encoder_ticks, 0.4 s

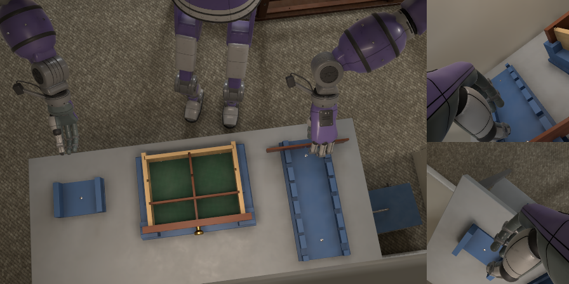R joints 34 75 -56 110 28 -31 -138, 468 -334 111, 94 27 -20, -17 -15 -97, 16, tips 15 31 125, 22 62 125, 4 62 125, -12 63 122. L joints 14 88 -44 136 1 -59 98, 342 331 132, 16 5 -99, -95 -25 -17, 26, tips 15 -27 125, 21 -67 126, 4 -67 125, -12 -67 121. Torso joints 515. Base. Camera 622 112 1193, -22 -4 -98, -16 99 0
2432,2898,1414,3303,2365,1698,480,16,15,31,125,22,62,125,4,62,125,-12,63,122,2210,3051,1546,3600,2061,1381,3161,26,15,-27,125,21,-67,126,4,-67,125,-12,-67,121,515,0,0,2048

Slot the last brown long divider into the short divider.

2433,2897,1414,3303,2365,1698,480,16,15,31,125,22,63,125,4,62,125,-12,63,122,2186,3077,1528,3514,2148,1488,3145,26,15,-27,125,21,-67,126,4,-67,126,-12,-67,121,515,0,0,2048
